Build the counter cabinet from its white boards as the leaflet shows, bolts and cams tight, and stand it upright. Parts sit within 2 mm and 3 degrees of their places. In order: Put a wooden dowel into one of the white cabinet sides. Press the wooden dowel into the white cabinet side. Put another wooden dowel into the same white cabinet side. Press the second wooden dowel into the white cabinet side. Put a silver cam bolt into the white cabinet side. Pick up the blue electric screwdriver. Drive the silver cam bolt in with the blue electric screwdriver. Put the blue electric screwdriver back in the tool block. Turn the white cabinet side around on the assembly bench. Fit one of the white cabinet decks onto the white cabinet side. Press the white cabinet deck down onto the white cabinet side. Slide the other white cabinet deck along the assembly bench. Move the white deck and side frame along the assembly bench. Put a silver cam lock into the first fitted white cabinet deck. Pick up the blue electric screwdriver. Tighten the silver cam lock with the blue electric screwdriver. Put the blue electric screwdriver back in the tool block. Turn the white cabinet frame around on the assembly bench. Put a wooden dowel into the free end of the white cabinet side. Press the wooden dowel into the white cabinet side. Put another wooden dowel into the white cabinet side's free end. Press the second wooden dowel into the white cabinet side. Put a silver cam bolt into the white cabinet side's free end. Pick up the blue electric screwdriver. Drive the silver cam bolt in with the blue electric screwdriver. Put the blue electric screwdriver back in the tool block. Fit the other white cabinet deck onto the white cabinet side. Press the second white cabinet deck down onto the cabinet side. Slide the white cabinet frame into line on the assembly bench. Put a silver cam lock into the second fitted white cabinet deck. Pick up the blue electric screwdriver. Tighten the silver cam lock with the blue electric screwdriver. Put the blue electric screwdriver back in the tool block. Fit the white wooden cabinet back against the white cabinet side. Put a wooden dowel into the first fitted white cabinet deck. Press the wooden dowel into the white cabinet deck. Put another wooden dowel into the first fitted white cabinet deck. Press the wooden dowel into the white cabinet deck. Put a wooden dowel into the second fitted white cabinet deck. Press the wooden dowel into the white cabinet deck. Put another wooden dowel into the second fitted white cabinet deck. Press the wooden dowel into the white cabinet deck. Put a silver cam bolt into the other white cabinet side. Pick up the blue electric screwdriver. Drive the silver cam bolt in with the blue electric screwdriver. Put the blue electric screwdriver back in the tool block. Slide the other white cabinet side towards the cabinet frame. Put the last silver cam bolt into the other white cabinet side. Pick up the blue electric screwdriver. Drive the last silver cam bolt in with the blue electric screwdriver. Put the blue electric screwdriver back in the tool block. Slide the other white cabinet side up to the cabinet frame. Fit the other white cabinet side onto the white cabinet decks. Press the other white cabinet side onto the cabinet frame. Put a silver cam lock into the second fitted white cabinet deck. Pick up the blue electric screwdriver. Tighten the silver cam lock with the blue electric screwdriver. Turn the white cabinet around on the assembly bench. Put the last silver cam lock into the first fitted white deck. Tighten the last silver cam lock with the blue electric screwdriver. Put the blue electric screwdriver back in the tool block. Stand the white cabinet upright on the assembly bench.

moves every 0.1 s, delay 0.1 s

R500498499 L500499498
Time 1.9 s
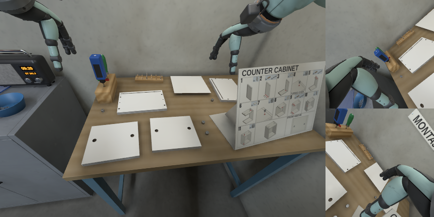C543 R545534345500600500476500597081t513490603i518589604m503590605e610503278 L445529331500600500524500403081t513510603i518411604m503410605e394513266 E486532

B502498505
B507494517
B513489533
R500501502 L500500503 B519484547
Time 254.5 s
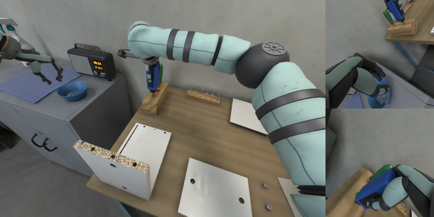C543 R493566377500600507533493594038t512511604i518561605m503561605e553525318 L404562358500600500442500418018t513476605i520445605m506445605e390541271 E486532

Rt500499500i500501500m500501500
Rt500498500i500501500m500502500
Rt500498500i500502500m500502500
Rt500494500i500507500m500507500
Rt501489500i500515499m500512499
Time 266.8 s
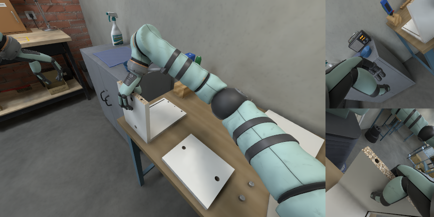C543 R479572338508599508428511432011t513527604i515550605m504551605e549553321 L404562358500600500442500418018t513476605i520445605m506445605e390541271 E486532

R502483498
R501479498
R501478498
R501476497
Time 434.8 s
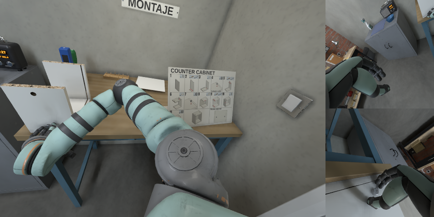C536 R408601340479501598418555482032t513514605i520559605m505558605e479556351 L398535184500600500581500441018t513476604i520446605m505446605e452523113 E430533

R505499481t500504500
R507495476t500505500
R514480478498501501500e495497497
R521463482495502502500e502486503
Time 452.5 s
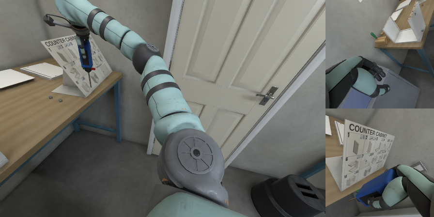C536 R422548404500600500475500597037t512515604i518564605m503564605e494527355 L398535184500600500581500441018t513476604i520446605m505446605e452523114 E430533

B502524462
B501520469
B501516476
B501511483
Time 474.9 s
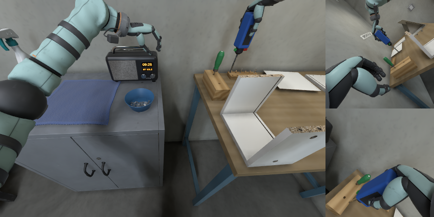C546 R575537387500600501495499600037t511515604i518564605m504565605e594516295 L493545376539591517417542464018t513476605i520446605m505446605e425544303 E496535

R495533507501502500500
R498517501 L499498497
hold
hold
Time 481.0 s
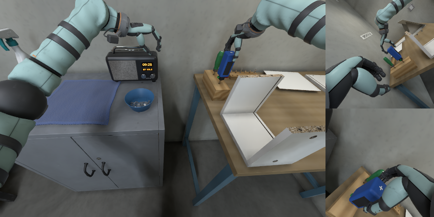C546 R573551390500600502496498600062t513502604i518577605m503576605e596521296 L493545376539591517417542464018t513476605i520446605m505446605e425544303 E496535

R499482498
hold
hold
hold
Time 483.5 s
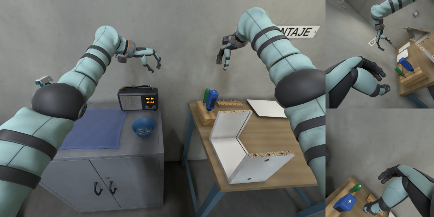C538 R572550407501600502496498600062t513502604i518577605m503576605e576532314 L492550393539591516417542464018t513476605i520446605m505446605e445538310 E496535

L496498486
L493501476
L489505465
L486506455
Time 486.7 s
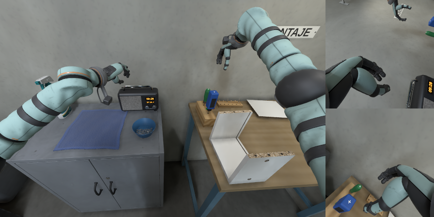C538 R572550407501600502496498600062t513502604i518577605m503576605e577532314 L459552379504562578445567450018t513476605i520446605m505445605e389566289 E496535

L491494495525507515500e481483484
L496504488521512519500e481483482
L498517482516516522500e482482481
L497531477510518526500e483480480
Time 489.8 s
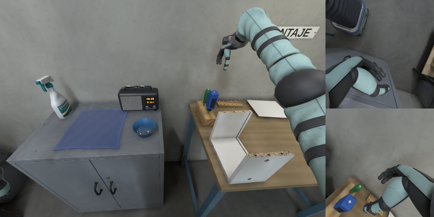C538 R572550407501600502496498600062t513502604i518577605m503576605e577532315 L354621301419551529453414519018t513476605i520446605m505445605e367534239 E496535

hold
hold
R500494496503504497500 L501493499
R497490494506508493500 L501488499
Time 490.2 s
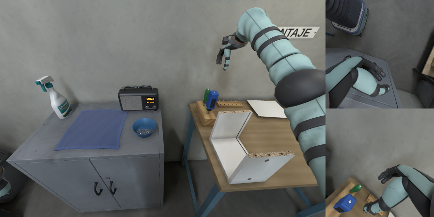C538 R572549407503600504499496600062t513502604i518577605m503576605e579533314 L354620301419551529453414519018t513476605i520446605m505445605e368533238 E496535

R494491491507508491500 L501482498
R491493487507507491500 L501478498
R486496481506505491500 L501478499
R482500475504503491500 L500477500
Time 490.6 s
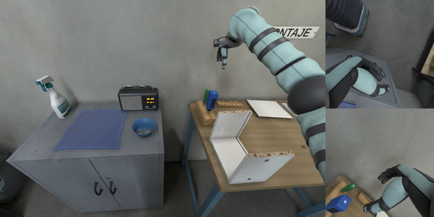C538 R567547402517598513508485599062t513502604i518577605m503576605e587537312 L354612301419551529453414519018t513476605i520446605m505445605e368530235 E496535

R479502468502498493500 L500477499
R477505461500494495500 L501478499
R477505454497489497500 L501478499
R479505449494484500500 L501477499
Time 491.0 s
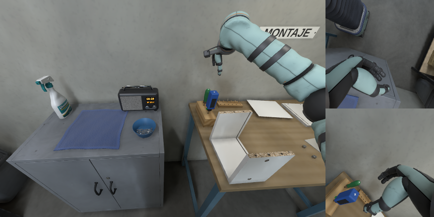C538 R558549387525595517498483599062t513502604i518577605m503576605e597539308 L354603301419551529453414519018t513476605i520446605m505445605e369528231 E496535

R481503446492481502500 L501477499
R484501445492479503500 L501477499
R487499444491478505500 L501477499
R490497444490477506500 L501477499
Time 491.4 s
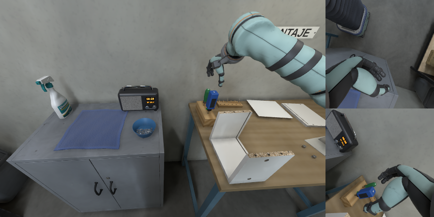C538 R550550363517598513469492595062t513502604i518577605m504576605e608539300 L354593301419551529453414519018t513476605i520446605m505445605e370526228 E496535

R494494444490476507500 L501478499
R497492443490476508500 L500478499
R499490443491478508500 L500477499
R502489443492481507500 L501477499
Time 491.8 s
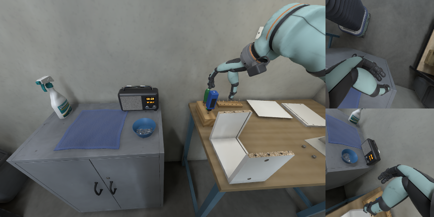C538 R547548339504600505440499580062t513502604i518577605m504576605e618538288 L354584301419551529453414519018t513476605i520446605m505445605e371524226 E496535

R505489443495488505500 L501478500
R507491445 L500479499
R507499456 L500486498
R506506470 L500493499
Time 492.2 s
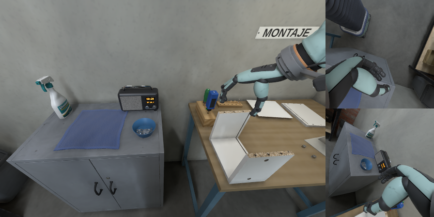C538 R549547316500600501432499574062t513502604i518577605m504576605e627533271 L354576301419551529453414519018t513476605i520446605m505445605e371523225 E496535

R503504486499499500500
R501500496499499500500
hold
hold
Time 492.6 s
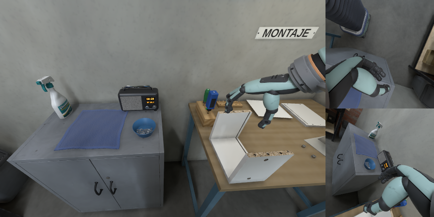C538 R550548313500600500432500573062t513502604i518577605m504576605e628531267 L354576301419551529453414519018t513476605i520446605m505445605e371523225 E496535

hold
hold
R502498498 L500498497
L500498497
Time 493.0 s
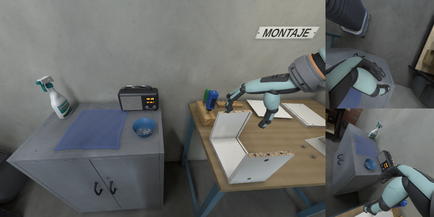C538 R550548313500600500431500573062t513502604i518577605m504576605e628531266 L354576301419551529453414519018t513476605i520446605m505445605e371523225 E496535

R502499499
hold
hold
hold
B500498497
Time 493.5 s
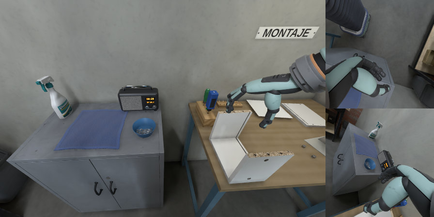C538 R550548313500600500431500573062t513502604i518577605m504576605e628531266 L354576301419551529453414519018t513476605i520446605m505445605e372523224 E496535

B500490489
B501479477
B501468466
B500458455
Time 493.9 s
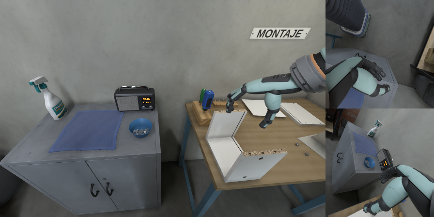C538 R551548313501600500431500573062t513502604i518577605m504576605e634531264 L355577301419551529452414519018t513476605i520446605m505445605e377523227 E496535

B500450445
B500444438
B499439433
B499435429
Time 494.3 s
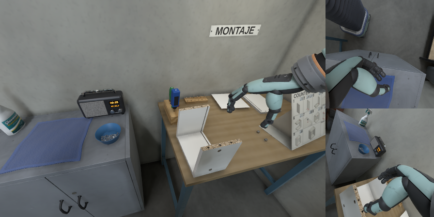C538 R551548313500600500432500573062t513502604i518577605m504576605e633531261 L354576301419551529453414519018t513476605i520446605m505445605e375523227 E496535

B499434427
B499435428
B499437431
B499442436
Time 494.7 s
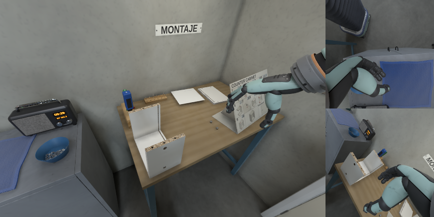C538 R550548312500600500431500573062t513502604i518577605m504576605e632531262 L354576300419551529453414519018t513476605i520446605m505445605e375523227 E496535

B499448443
B500456451
B501465462
B501476473
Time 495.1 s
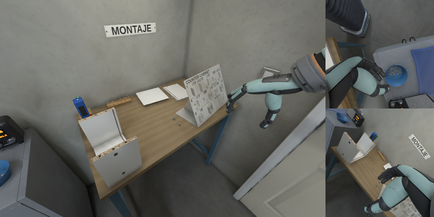C538 R550548312499600500431499573062t513502604i518577605m504576605e628531264 L353575301419550529454414519018t513476605i520446605m505445605e371523226 E496535

B500487485
B502496493
B508499491
B518497482
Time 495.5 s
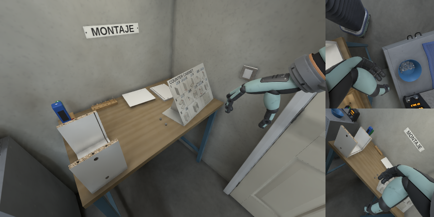C538 R550548313500600501431499573062t513502604i518577605m504576605e627531267 L353576301419550529453414519018t513476605i520446605m505445605e370523226 E496535

B529495471
B539493460
B547490451
B554488444
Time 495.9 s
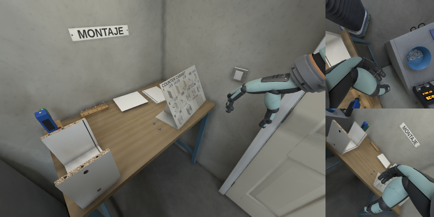C538 R551548314500600501431500573062t513502604i518577605m504576605e630532268 L354576302419551530453414519018t513476605i520446605m505445605e372523233 E496535

B559487438
B562486434
B564486432
B565486431
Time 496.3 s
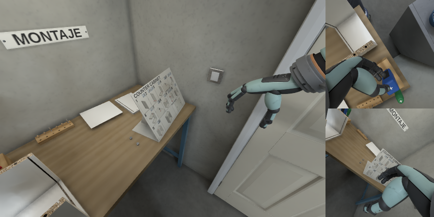C538 R551548313500600500431500573062t513502604i518577605m504576605e630531266 L354576301419551529453414519018t513476605i520446605m505445605e373523232 E496535

B564485432
B562486435
B557488440
B551489446
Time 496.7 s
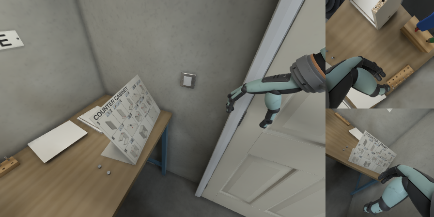C538 R551548313500600500431500573062t513502604i518577605m504576605e630531264 L354576301419551529453414519018t513476605i520446605m505445605e372523229 E496535

B543491454
B535493463
B526495472
B516497483
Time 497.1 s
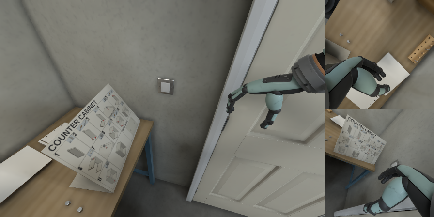C539 R550548312500600500431500573062t513502604i518577605m504576605e629531263 L354576300419551529453414519018t513476605i520446605m505445605e372523224 E496535

hold
hold
hold
hold
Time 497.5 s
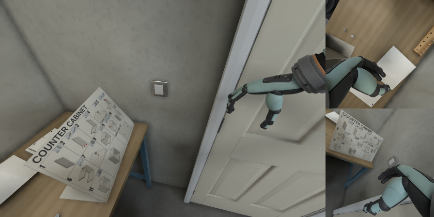C538 R550548312500600500431500573062t513502604i518577605m504576605e628531265 L354576300419551529453414519018t513476605i520446605m505445605e372523223 E496535

hold
hold
hold
hold
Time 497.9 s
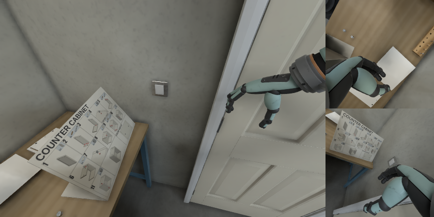C538 R550548313500600500431500573062t513502604i518577605m504576605e628531266 L354576301419551529453414519018t513476605i520446605m505445605e372523224 E496535

hold
hold
E509500
E532498
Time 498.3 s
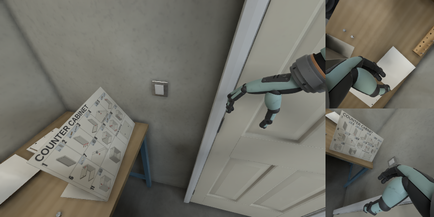C538 R551548313500600500432500573062t513502604i518577605m504576605e628531266 L354576301419551529453414519018t513476605i520446605m505445605e372523225 E497535

E565496
E598493
E623492
E635491
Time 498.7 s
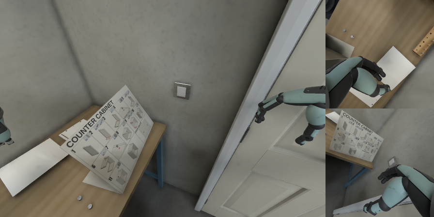C537 R571548295500600500455500589062t513502604i518577605m504576605e632532227 L380576340431551551461414532018t513476605i520446605m505445605e374523262 E513534

E634491
R500499499 E618492
E590494
E554496
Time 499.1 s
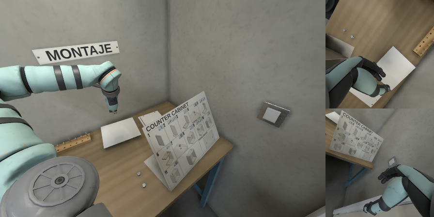C534 R593549247500600500510500600062t513502604i518577605m504576605e609532158 L455577387469551580483414548018t513476605i520446605m505445605e409524324 E545532

hold
hold
hold
hold
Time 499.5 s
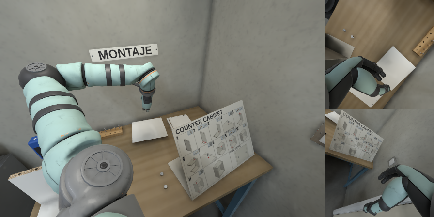C533 R594550235500600500523500597062t513502604i518577605m504576605e598533144 L476577392480551584490414550018t513476605i520446605m505445605e422525335 E553531

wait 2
Li500499500
Lt500504501i500494502m500498501
Lt500514502i500483503m500489502
Lt500526500i499476501m499478502
Lt500530498i498472497m498471500
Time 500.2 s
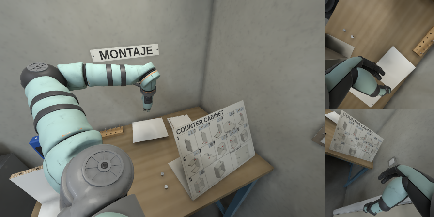C533 R594550235500600500523500597062t513502604i518577605m504576605e598533144 L476577392480551584490414550041t513487607i520431608m505436607e422525335 E553531

Lt500523497i498480496m498477499
Lm499484497
hold
Lm500496499
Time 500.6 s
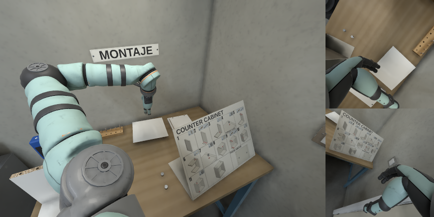C533 R594550235500600500523500597062t513502604i518577605m504576605e598533144 L476577392480551584490414550081t513510604i518412604m504412605e422525335 E553531

L500500499t500498501i500506501m500502500
L500509498t500492501i500513501m500509500
L500520496t500489501i500516501m500512500
L500534495t500489500i500513500m500512500
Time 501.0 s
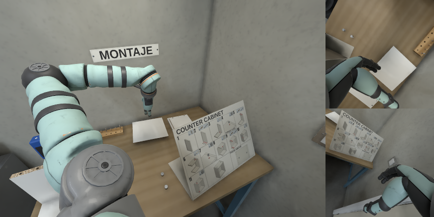C533 R594550235500600500523500597062t513502604i518577605m504576605e598533144 L476582391480551584490414550072t513505604i518423605m504418605e422525336 E553531

L501545495t500491500i500513500m500512500
L501551495501501499500t500494499i500513500m500512500
L500552496t500496498i500512500m500512500
L500551496t500492499i500512500m500512500
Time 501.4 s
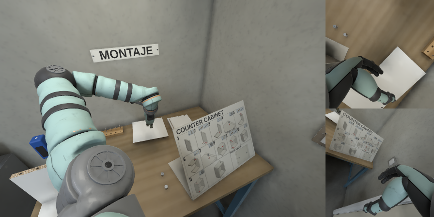C533 R594550235500600500523500597062t513502604i518577605m504576605e598533144 L477604390480550585490413549047t513495605i518438605m504432605e426529341 E553531

L500551496t500489500i500505500m500512500
L500551497500500499500t500488500i500505500m500510500
L500550498t500489500m500505500
L500541500t500489500m500504500
